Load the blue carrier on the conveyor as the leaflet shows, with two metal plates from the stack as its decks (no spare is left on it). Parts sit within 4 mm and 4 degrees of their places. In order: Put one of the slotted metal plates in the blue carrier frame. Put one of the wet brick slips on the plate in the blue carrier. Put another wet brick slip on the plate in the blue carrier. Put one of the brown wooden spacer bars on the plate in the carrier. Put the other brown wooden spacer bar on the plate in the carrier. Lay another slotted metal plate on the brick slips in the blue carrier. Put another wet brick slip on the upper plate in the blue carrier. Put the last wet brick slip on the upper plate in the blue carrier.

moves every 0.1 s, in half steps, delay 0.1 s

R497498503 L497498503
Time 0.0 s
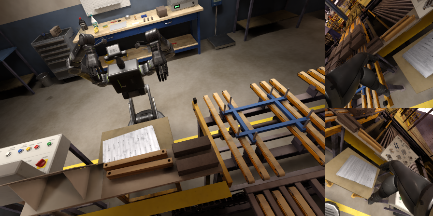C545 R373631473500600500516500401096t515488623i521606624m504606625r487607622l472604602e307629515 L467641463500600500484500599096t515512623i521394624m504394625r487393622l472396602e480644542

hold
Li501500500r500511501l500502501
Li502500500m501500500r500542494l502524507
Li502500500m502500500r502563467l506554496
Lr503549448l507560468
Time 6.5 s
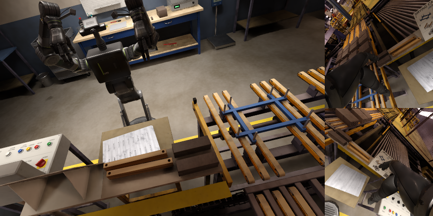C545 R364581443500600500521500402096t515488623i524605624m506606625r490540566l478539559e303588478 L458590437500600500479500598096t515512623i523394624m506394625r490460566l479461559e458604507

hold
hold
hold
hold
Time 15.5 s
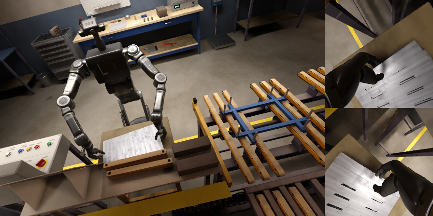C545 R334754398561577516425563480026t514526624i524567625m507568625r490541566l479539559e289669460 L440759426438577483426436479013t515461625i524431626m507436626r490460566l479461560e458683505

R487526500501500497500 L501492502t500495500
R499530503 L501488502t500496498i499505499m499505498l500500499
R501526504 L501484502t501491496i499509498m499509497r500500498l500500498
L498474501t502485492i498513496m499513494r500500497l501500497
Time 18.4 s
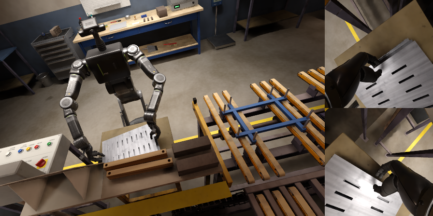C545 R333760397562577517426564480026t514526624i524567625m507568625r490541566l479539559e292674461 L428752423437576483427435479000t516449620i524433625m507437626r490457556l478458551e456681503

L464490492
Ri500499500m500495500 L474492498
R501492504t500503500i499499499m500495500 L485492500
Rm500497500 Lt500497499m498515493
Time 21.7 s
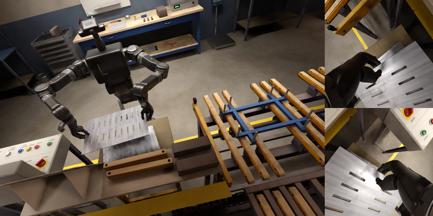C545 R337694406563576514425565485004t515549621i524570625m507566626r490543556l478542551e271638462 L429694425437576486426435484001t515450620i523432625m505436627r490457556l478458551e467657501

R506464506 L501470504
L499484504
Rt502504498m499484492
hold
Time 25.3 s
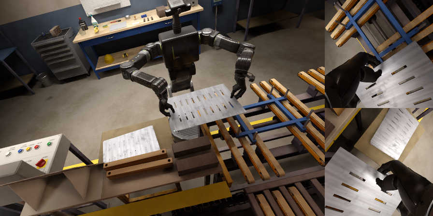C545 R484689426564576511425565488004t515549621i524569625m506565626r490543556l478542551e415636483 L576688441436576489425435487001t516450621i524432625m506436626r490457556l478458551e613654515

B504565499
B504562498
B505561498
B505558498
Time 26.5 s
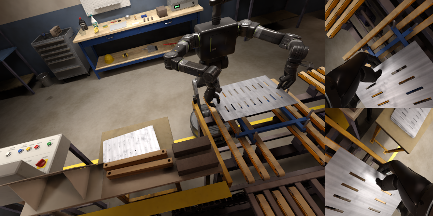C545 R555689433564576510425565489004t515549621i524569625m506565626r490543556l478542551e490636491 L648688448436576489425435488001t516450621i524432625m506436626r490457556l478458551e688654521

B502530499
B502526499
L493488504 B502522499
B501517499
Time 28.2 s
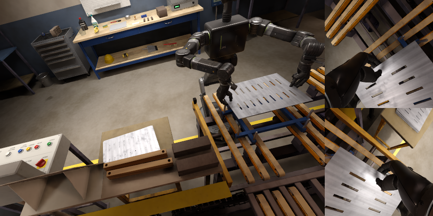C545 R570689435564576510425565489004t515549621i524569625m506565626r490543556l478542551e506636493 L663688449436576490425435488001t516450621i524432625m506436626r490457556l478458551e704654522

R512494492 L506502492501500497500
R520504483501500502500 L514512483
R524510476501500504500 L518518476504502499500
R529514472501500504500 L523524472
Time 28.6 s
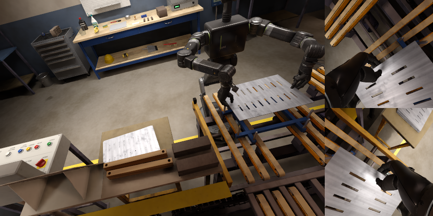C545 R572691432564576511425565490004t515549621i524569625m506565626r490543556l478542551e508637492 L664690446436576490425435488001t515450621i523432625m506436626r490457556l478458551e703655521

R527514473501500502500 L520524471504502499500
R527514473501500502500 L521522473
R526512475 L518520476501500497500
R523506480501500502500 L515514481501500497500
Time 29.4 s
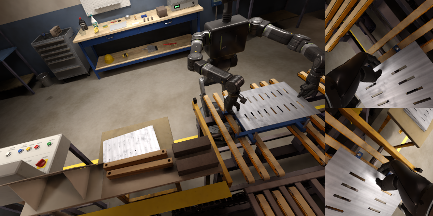C545 R579700423563576513424565492004t515549621i524569625m506565625r490543556l478542551e523642487 L671700436434575493426434486001t516450621i523432625m506436626r490457556l478458551e695656516

hold
R504484505
R504486505499498503500 L497494505
R503490503 L495498506
R503494501 L495502506
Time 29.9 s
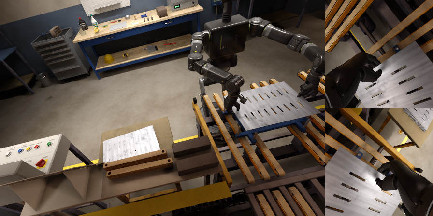C545 R579700423563576513424564492004t515549621i524569625m506565625r490543556l478542551e523642487 L671700436435575493426434486001t516450621i523432625m506436626r490457556l478458551e695656516

R503498501 L495502504
R503502503 L495506506
R504506505 L495510506
R504510505 L497516505
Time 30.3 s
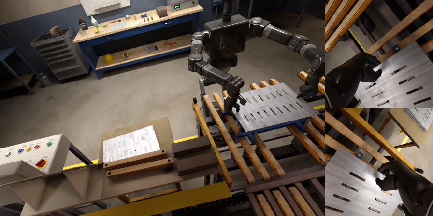C545 R578703423563576513424564492004t515549621i524569625m506565626r490543556l478542551e524644487 L671703436435575493426434486001t516450621i523432625m506436626r490457556l478458551e695657516

R504514505 L497522505
R504522505 L497530505
R504530505 L495538506
R503536503e520516498 L495542506
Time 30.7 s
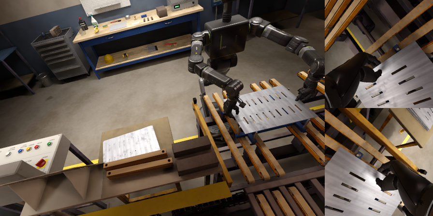C545 R578709423563576513424564492004t515549621i524569625m506565626r490543556l478542551e524647487 L671709436435575493426434486001t516450621i523432625m506436626r490457556l478458551e694660516

R503538503e522516497 L495544506
R505536503 L497542505
R506530505 L497536505
R504522505 L497528505
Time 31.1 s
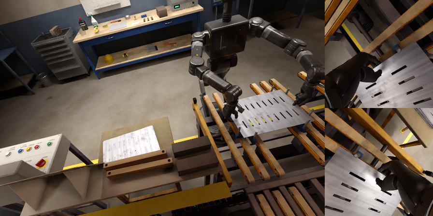C545 R578719423563576513424564492004t515549621i524569625m506565626r490543556l478542551e526651487 L671719436434575493426434486001t516450621i523432625m506436626r490457556l478458551e693664517

R504512505 L495518506
R506508505t501502500i499494499m500492497 L494514506t501499500i499507499m500509496
Rt499500500i500499500m500499500 Lt500499500i500501500m500501500
Rt500499500i500501500m500501500 L495496506t500501500i500499500m500499500
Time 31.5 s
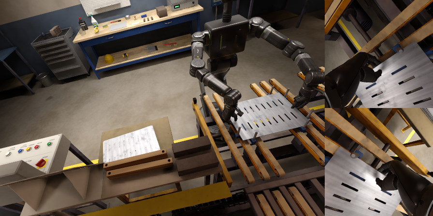C545 R578726423563576513424564492004t515549621i524571625m506566626r490543556l478542551e527655487 L671726436435575493426434486002t516449621i524430626m506435627r490457556l478458551e691667517

Rt500497500m500500499 Lt500503500m500500499
R503490501t500496501i500499500m500500499 Lt500504500i499501499m500500498
Ri500499500 Lt500504500i499501499
Rt500487502i500501500m500501499r500498504l500499503 Lt499515502i500497499m499497498r500502503l501502502
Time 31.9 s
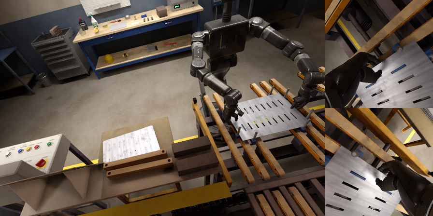C545 R579725423563577513424564491012t515547621i524576625m506571627r490543556l478542551e528655487 L670725436435576493426435487008t516452620i524426626m507431627r490457556l478458551e691667516

Rt500483502i499501499m500500498r500499503 Lt499518503m499498498r500501503l500501503
Rt500484502i499501500r500498506l501498506 Lt500516503r500502506l501502505
Lt500510502m500502499r500500504l500501504
Rt500495500r500500504l500500503 Lm500503499r500500502
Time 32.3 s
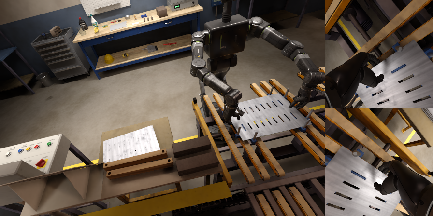C545 R579725423563577513424564491031t515531624i524579625m506574626r490541560l478540555e528655486 L670725436435576493425435486029t515469623i524423625m506427625r490459560l478460554e691667516

Rt500497500m500496498r500500502l500500502 Li500501500m500504499r500500502l500500502
R497494503498500501500i500498499r500500502 Lt500501500i500503500r500500502
Ri500497499m501496498r500500502 Lt500501500i500504500m501504499r500500502l501500502
Rm501495499r500500502l500500501 Li500504500r500500502
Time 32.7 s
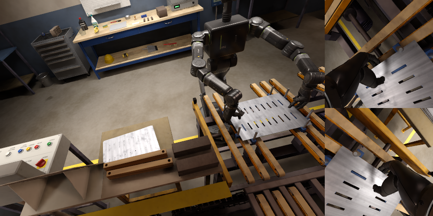C545 R579725423563577512424564491036t515526624i523579625m506573625r490541565l478539559e528655487 L671725436435576493425435486032t515474624i524425625m506429625r490459564l478461558e691667516

Ri500498500 Li500503500m500504499
R492494500m500495499 L506494505i500503500r500501501
R481494500 L516494505i500503500r500501501
R468490498m499495498 L530490508
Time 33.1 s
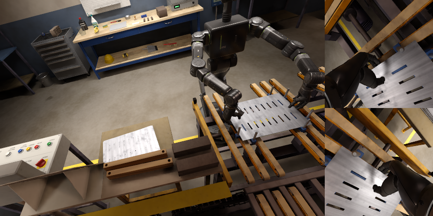C545 R579725423563577512424564491035t515525624i524578625m507572626r490541566l478539559e527655487 L671725437435576493425435486031t515474624i524427625m506430625r490459566l479461559e691667516

R460482498m499495498 L538482509i499503500
R464458499m499494498 L532458509i500501500e515476502
R482426502i500498500 L517428507m500501500e514464498
R494404502i500497501m500500501 L504404505i500501500m500500501e511456495
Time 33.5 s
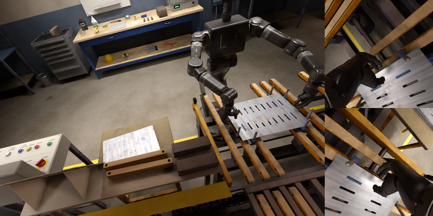C545 R572720422563577512424564491032t515525624i523577625m506567624r490541566l478539559e523653487 L677720438435576493425435486028t515474624i524430625m506433624r490460566l479461559e694665518

R501394502i500496500 L501392502i500502500m500499501e506450492
R499396503i500496500 L499394503
R499402504i500496500 L499400503
R499418503i500496500e508458500 L499416503
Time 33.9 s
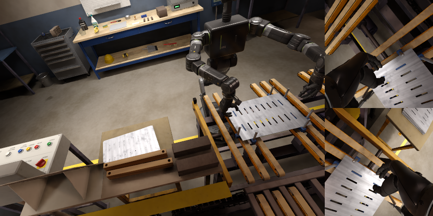C545 R572700422563577512423564491030t515525624i523572625m506568625r490541566l478539559e521644487 L678700438436576493425435486028t515474624i524432625m506432625r490460566l479461559e696656517

R501442502i500497500 L499440503
R501466502 L499464503
hold
hold
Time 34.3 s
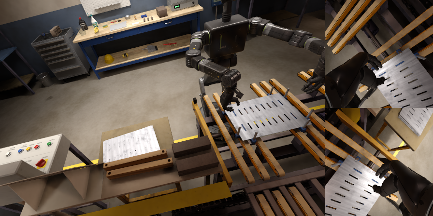C545 R572690422563577512423564491028t515525624i523569625m506568625r490541566l478539559e521637488 L678690438435576493425435486028t515474624i524432625m506432625r490460566l479461559e696650516

hold
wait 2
L499498504
L498498507
hold
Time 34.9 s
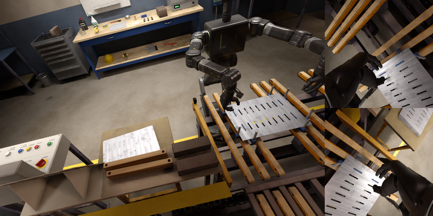C545 R572690422563577512424564491028t515525624i523569625m506568625r490541566l478539559e521637488 L678690438435576493425435486028t515474624i524432625m506432625r490460566l479461559e696650516

hold
hold
hold
B499497505
B497492514
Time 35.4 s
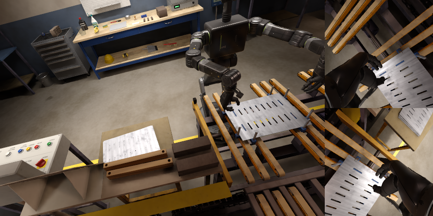C545 R572690422563577512424564491028t515525624i523569625m506568625r490541566l478539559e521637488 L678690438435576493425435486028t515474624i524432625m506432625r490460566l479461559e697650516

L499496503 B494486525
B492480535
B491474544
B489469554
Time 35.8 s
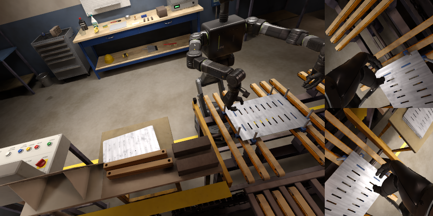C545 R580689422561577519425564483028t515525624i523569625m506568625r490541566l478539559e522637482 L683690449436576486427435479028t515474624i524432625m506432625r490460566l479461559e693650529

B488466560
B487462567
B486459571
B485455577
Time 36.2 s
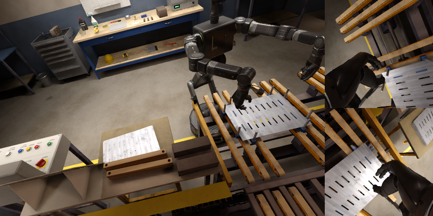C545 R594690424556577530430564468028t515525624i523569625m506568625r490541566l478539559e526637472 L690690471440576474433435465028t515474624i524432625m506432625r490460566l479461559e684650551

B485455579
B485453581
B485453581
B485455578
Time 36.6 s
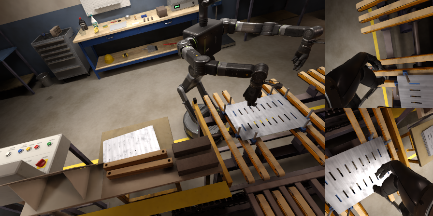C545 R609689430547577543439564452028t515525624i523569625m506568625r490541566l478539559e532637461 L692690499448576461443435450028t515474624i524432625m506432625r490460566l479461559e667650575

B485456577
B486459572
B487462566
B488466559
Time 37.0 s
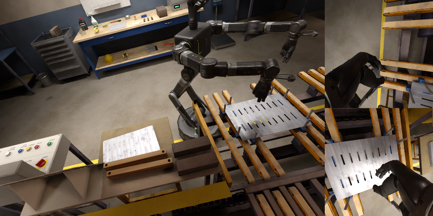C545 R622690439537577552451564441028t515525624i523569625m506568625r490541566l478539559e541637452 L687689524458576450455435438028t515474624i524432625m506432625r490460566l479461559e647650593

B490470553
B491475544
B493481533
B495486524
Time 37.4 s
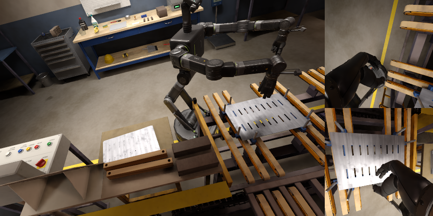C545 R629690446530577557460564434028t515525624i523569625m506568625r490541566l478539559e547637448 L682690538465576445464435433028t515474624i524432625m506432625r490460566l479461559e633650602

B497492514
hold
hold
R489496499498498501500t500497500i500502500m500503500 B500500500
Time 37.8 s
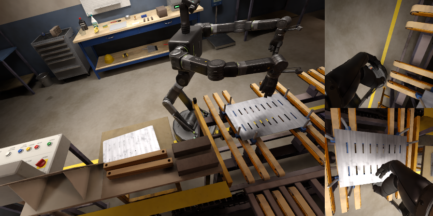C545 R631690447528577557461564433028t515525624i523569625m506568625r490541566l478539559e548637447 L681690541467576444466435432028t515474624i524432625m506432625r490460566l479461559e630650603

R476494489496496501500t500492500i500508500m500509500
R451488471493492504500t500487500i500513500m500513500
R430484457489488505500t500484500i500516500m500516500
R406480441483482507500t500485500i500514500m500514500
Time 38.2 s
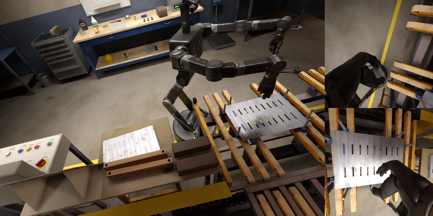C545 R625689444525579556463561430049t515515624i523579625m506579625r490541566l478539559e544636444 L682690542467576444466435432028t515474624i524432625m506432625r490460566l479461559e630650604

R389480432480478510500
R379476427478476511500e405476458
R371476423479476513500
R371476423479474513500
